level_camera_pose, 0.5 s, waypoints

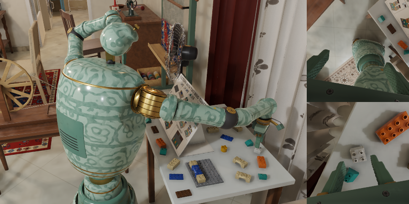R 519 877 1145, 0 100 -1, -56 -1 -83, 50. L -203 533 1423, 0 100 1, 76 1 -65, 110. Base. Camera 932, -1 49 87, 100 1 0
R630719536500600499444499417050 L449633606500600501576501435110 B500500500

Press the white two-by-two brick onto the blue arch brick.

R629728536500600498444498417047
